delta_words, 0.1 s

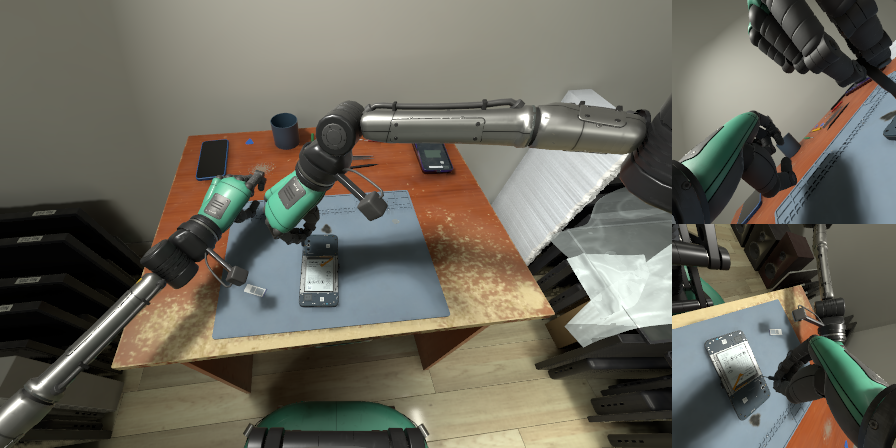R -63 412 288, 6 97 24, -87 17 -47, 0, tips 15 36 125, 21 47 122, 4 52 123, -9 33 67, -19 34 62. L -161 436 407, 24 63 74, -37 76 -53, 11, tips 17 -29 106, 18 -65 108, 7 -44 74, -10 -40 66, -21 -39 60. Base. Head 0 44. Camera 1258, 0 80 60, 100 0 0

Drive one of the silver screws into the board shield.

R right 0 tipaway 0t499505499i500499499m500498500r500499501l501500500 L open 1t500501500i500500500m500500500r500500500l500500500 B500500500 E500500
